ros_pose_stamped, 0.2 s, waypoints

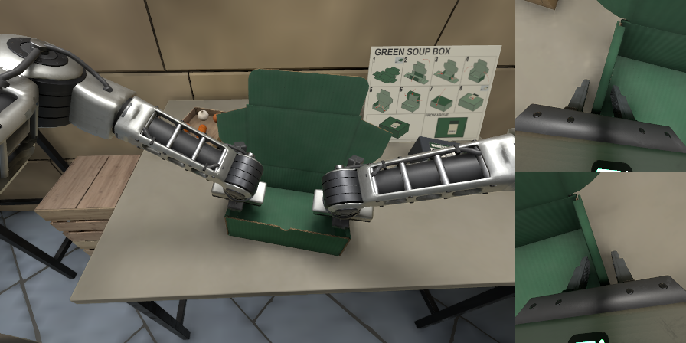R 452 -129 26, 43 -25 -87, -13 -97 21, 40. L 454 133 24, 43 21 -88, 7 -98 -20, 40. Base. Head 11 46. Camera 115 16 483, 69 13 -71, 19 -98 0
right_pose: {position: {x: 0.4519, y: -0.1285, z: 0.0264}, orientation: {x: 0.966, y: -0.039, z: 0.225, w: 0.118}}
right_gripper: {position: 0.0400}
left_pose: {position: {x: 0.4538, y: 0.1334, z: 0.0243}, orientation: {x: -0.969, y: -0.011, z: -0.221, w: 0.106}}
left_gripper: {position: 0.0402}
base: {forward: 0.0000, left: 0.0000, turn_left: 0.000}
head: {pan: 0.190, tilt: 0.799}

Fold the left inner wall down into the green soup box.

right_pose: {position: {x: 0.4505, y: -0.1277, z: 0.0294}, orientation: {x: 0.965, y: -0.037, z: 0.232, w: 0.120}}
left_pose: {position: {x: 0.4546, y: 0.1334, z: 0.0231}, orientation: {x: -0.966, y: -0.017, z: -0.233, w: 0.115}}
base: {forward: 0.0000, left: 0.0001, turn_left: 0.000}
head: {pan: 0.189, tilt: 0.796}
